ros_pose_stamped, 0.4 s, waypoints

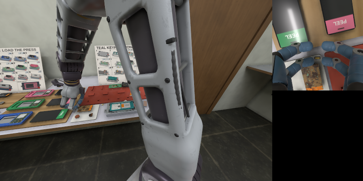R 813 147 22, 22 22 -95, 72 -69 1, 15, tips 18 -16 130, 18 15 130, -18 16 131, -18 -15 131. Base. Head -41 34. Camera 313 132 368, 63 -54 -56, -66 -76 0
pose: {position: {x: 0.8134, y: 0.1468, z: 0.0222}, orientation: {x: -0.908, y: -0.390, z: -0.144, w: 0.058}}
gripper: {position: 0.0151}
thumb: {thumb_x: 0.0184, thumb_y: -0.0157, thumb_z: 0.1303}
index: {index_x: 0.0184, index_y: 0.0155, index_z: 0.1304}
middle: {middle_x: -0.0184, middle_y: 0.0156, middle_z: 0.1305}
ring: {ring_x: -0.0184, ring_y: -0.0153, ring_z: 0.1307}
base: {forward: 0.0000, left: 0.0000, turn_left: 0.000}
head: {pan: -0.714, tilt: 0.592}

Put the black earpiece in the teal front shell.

pose: {position: {x: 0.8132, y: 0.1464, z: 0.0115}, orientation: {x: -0.908, y: -0.390, z: -0.144, w: 0.058}}
gripper: {position: 0.0150}
index: {index_x: 0.0184, index_y: 0.0157, index_z: 0.1305}
middle: {middle_x: -0.0184, middle_y: 0.0159, middle_z: 0.1306}
ring: {ring_x: -0.0184, ring_y: -0.0156, ring_z: 0.1308}
base: {forward: -0.0001, left: -0.0001, turn_left: -0.001}
